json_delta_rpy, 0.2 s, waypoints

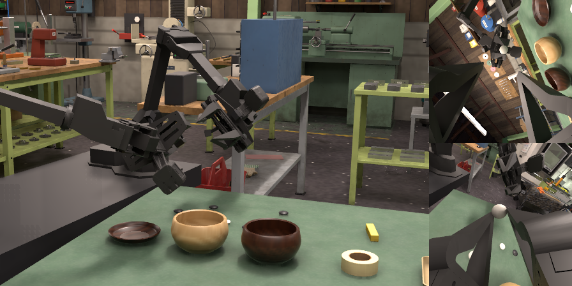R 429 38 174, 1 97 -26, 74 17 65, 20. L 432 159 187, -1 -100 2, 70 -2 -71, 50. Camera 1061 -1033 448, -45 87 -21, 89 46 1

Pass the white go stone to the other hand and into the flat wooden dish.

{"right": {"position": {"x": -5.3, "y": -34.1, "z": -12.0}, "rotation": {"roll": -15.5, "pitch": 0.1, "yaw": 0.0}, "grip": 0.17}, "left": {"position": {"x": -0.2, "y": 17.3, "z": 0.1}, "rotation": {"roll": 0.2, "pitch": 0.1, "yaw": 0.1}}}
